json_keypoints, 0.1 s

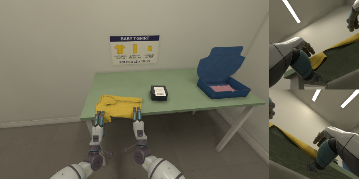R 796 -67 773, 100 -1 -4, 4 0 100, 81, tips 21 7 153, 30 109 155, 5 108 155. L 791 162 758, 100 -9 -4, -4 0 -100, 83, tips 21 -6 153, 30 -110 155, 6 -109 154. Base. Head -5 35. Camera 232 -8 1381, 82 -7 -57, -9 -100 0
{"right": {"points": [675.7, -66.0, 777.7, 793.7, -66.8, 722.7, 797.4, -66.7, 823.9], "thumb": [21.0, 6.8, 153.4], "index": [30.1, 108.6, 154.8], "middle": [5.5, 108.3, 154.5]}, "left": {"points": [671.7, 172.1, 762.1, 789.2, 162.1, 706.0, 793.1, 161.6, 809.3], "thumb": [21.0, -5.8, 153.4], "index": [30.1, -109.9, 154.7], "middle": [5.6, -109.3, 154.5]}, "base": [0.0, 0.0, 0.000], "head": [-0.088, 0.609]}

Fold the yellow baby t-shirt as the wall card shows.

{"right": {"points": [671.6, -65.7, 778.7, 790.0, -67.2, 732.9, 793.0, -67.9, 815.8], "thumb": [21.0, 17.8, 153.4], "index": [30.1, 98.6, 154.8], "middle": [5.5, 98.3, 154.5]}, "left": {"points": [665.7, 172.6, 765.1, 783.7, 162.9, 718.5, 786.7, 161.8, 802.8], "thumb": [21.0, -16.8, 153.4], "index": [30.1, -98.9, 154.7], "middle": [5.6, -99.3, 154.4]}, "base": [0.2, 0.0, 0.000]}
